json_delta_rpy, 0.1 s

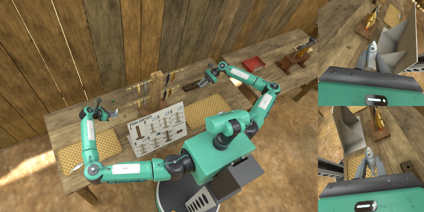R 569 -302 223, -1 79 -61, 98 -11 -16, 26. L 599 385 229, 1 -80 -60, -93 -23 29, 26. Base. Camera -146 547 1481, 45 -31 -84, -46 -88 8

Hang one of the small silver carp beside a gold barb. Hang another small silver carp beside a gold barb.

{"right": {"position": {"x": 5.4, "y": 9.7, "z": 13.9}, "rotation": {"roll": 3.6, "pitch": -1.0, "yaw": 0.4}, "grip": 0.21}, "left": {"position": {"x": 2.5, "y": -7.4, "z": 13.1}, "rotation": {"roll": -3.4, "pitch": -1.8, "yaw": -1.2}, "grip": 0.21}}
